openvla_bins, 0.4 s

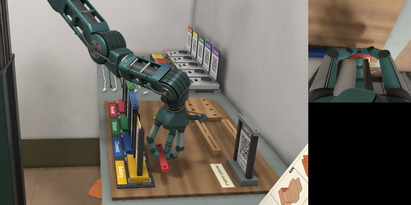R 32 148 1136, -18 93 33, -29 27 -92, 19, tips 0 -17 151, 12 7 150, -20 11 153. Base. Camera 633, 5 -93 -36

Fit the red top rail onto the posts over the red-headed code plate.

129 103 118 128 128 128 6 128 128 128 128 128 128 128 128 128 128 128 128
